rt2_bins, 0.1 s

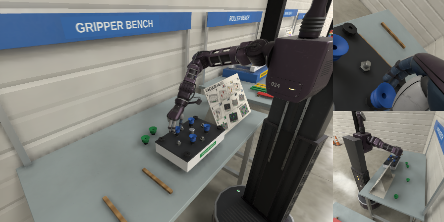R 441 -274 149, 0 0 -100, 94 35 0, 45, tips 13 10 104, 20 68 105, 5 67 105, -8 35 49, -18 34 45. Base. Camera 847 323 635, -45 -76 -47, -85 52 -3

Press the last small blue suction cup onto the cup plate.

0 128 128 132 128 128 128 110 128 128 128 128 128 128 128 128 128 128 128 128 128 128 129 128 128 128
